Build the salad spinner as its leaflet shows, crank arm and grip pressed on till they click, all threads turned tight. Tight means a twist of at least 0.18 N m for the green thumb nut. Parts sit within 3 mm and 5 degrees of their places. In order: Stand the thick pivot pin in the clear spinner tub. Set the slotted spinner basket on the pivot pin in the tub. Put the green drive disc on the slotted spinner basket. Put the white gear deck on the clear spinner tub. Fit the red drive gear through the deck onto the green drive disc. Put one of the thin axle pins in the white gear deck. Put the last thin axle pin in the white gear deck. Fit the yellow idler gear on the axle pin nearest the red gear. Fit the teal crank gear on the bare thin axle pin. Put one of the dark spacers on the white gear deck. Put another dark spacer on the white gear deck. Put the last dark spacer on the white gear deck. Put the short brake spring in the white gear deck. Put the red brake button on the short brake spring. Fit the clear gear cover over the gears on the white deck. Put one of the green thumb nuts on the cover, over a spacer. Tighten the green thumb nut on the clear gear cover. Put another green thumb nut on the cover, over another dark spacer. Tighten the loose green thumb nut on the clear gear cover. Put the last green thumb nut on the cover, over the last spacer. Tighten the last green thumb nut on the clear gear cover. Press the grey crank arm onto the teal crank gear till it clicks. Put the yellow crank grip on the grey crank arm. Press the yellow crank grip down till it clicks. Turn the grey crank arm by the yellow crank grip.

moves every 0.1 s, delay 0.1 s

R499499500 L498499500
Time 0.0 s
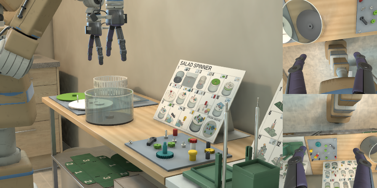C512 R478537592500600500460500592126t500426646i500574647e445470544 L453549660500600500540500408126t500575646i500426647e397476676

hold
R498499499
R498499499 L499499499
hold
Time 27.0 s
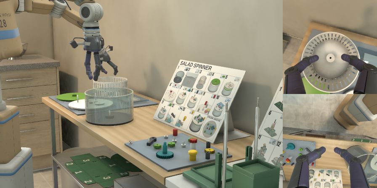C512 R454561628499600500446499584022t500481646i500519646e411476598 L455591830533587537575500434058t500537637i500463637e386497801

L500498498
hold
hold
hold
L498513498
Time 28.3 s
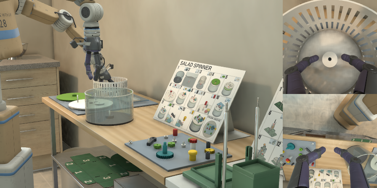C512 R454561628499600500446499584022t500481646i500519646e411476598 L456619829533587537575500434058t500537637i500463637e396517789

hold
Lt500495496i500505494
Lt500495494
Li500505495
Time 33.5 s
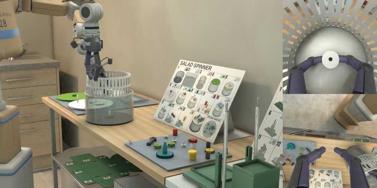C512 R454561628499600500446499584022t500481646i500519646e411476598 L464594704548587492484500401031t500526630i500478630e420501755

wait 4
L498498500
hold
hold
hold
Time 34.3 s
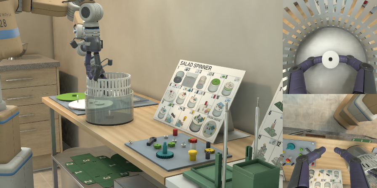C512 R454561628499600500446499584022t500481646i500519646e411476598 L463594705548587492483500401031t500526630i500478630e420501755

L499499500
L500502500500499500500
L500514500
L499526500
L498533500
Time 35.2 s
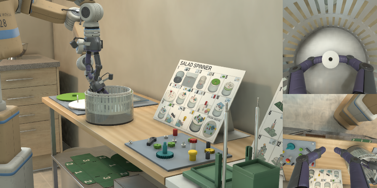C512 R454561628499600500446499584022t500481646i500519646e411476598 L464612705548587492484500401031t500526630i500478630e418512751

L499510500
L499510499
L498509499
L498505500
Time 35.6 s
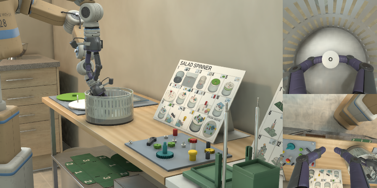C512 R454561628499600500446499584022t500481646i500519646e411476598 L464617705548587492484500401031t500526630i500478630e417516749

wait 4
L499499500t500492497i500514494
Lt500499500i500501500
Lt500502500i500498500
Lt500504500i500496500
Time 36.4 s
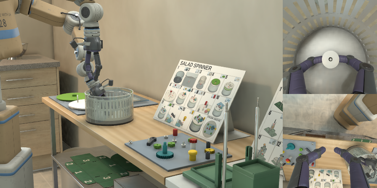C512 R454561628499600500446499584022t500481646i500519646e411476598 L464617705548587492484500401034t500527630i500477631e417516749

Lt500508502i500489502
Lt500511505i500487503
Lt500505502i500491502
Li500497501
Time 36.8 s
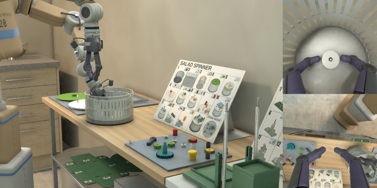C512 R454561628499600500446499584022t500481646i500519646e411476598 L464617705548587492484500401054t500536633i500465633e417516749

L498492500
L499479499t500499500i500501500
L500468499
L499463499
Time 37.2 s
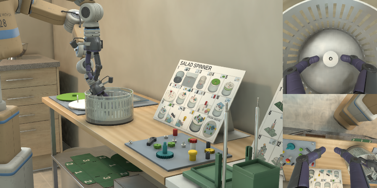C512 R454561628499600500446499584022t500481646i500519646e411476598 L464610705548587492484500401052t500535633i500466633e418512752

L499462500
L499463500
L499463500
L499463499
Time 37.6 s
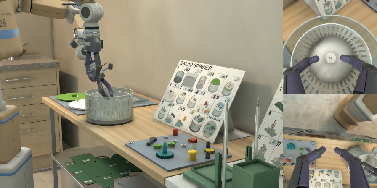C512 R454561628499600500446499584022t500481646i500519646e411476598 L464595705548587492484500401052t500534633i500466633e420502755

L495468509499497502500t500495497i500505497
L489476526497493504500
L482487544495488507500t500498499i500501500
L478495556494485509500t500498499i500506497
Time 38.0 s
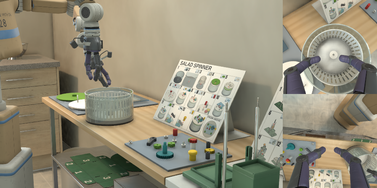C512 R454561628499600500446499584022t500481646i500519646e411476598 L460585715545589493493495400044t500530630i500470631e417495766

L475500562494483510500t500499500i500501500e475493550
L474502561495482510500t500497500i500510496
L472503561495482510500t500499500i500499501
L471505560496482510500t500501500
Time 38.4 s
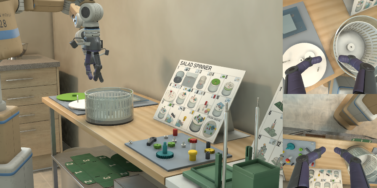C512 R454561628499600500446499584022t500481646i500519646e411476598 L449586741533594494520487403037t500528630i500475629e404493787

L469508559496482510500t500501500
L467511557497481510500
L465513556497481509500i500499500
L464514553498482509500
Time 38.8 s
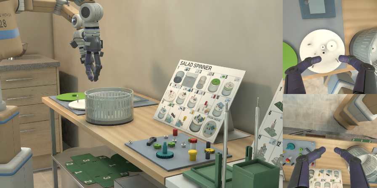C512 R454561628499600500446499584022t500481646i500519646e411476598 L436591766521598496547486413042t500529630i500471631e387495801

L462514553499481509500
L461514551499481509500
L459515551500481509500
L459514549501481509500
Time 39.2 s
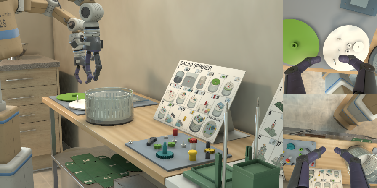C512 R454561628499600500446499584022t500481646i500519646e411476598 L419598788509600498571492430042t500530630i500471631e373496808

L463512543501484508500
L471509532501488506500
L482505519501492503500
L493501507
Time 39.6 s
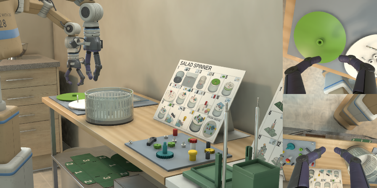C512 R454561628499600500446499584022t500481646i500519646e411476598 L407603803500600500583500444042t500529630i500471631e366496810

hold
hold
L499498499500500500500
hold
hold
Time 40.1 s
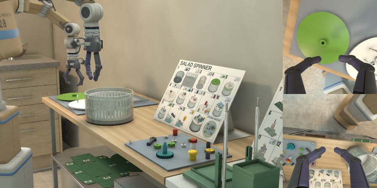C512 R454561628499600500446499584022t500481646i500519646e411476598 L407603803500600500583500445042t500529630i500471631e366496810

L497498508500498500500
L496498518500496500500
L496498521500495500500
L497498517500496500500
